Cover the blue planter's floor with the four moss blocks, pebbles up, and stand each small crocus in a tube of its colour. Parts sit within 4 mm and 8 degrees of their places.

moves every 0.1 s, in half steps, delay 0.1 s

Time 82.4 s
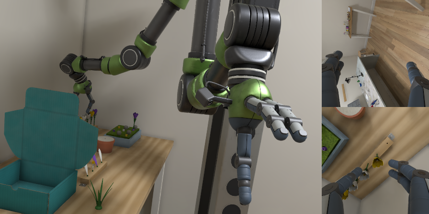C511 R414595654500600500421500439054t500464646i512535647m488535646e477521609 L541537359508556417493583555126t500575645i512426647m488426647e530531471

hold
hold
R501512502t500505500i500495500m500495500
R501526502
R501540502t500505500i500495500m500495500
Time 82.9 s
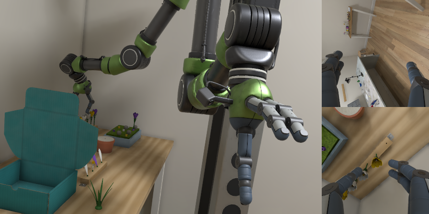C511 R413596654500600500421500439050t500466646i512533647m488533647e476520609 L541537359508556417492583555126t500575645i512426647m488426647e530531471

R503546501t500505500i500495500m500495500
R502542499t500505500i500495500m500495500
R502532499t500505500i500495500m500495500
R500518500t500505500i500495500m500495500
Rt500505500i500495500m500495500
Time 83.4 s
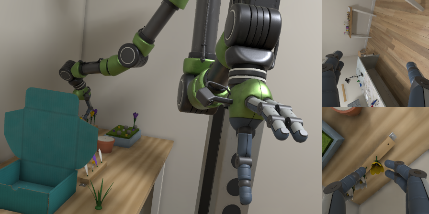C511 R413603654500600500421500439037t500473646i512526647m488526647e474519610 L541537359508556417492583555126t500575645i512426647m488426647e530531471

Rt500505500i500495500m500495500
Rt500505500i500495500m500495500
Rt500505500i500495500m500495500
Rt500505500i500495500m500495500
Rt500501500i500499500m500495500
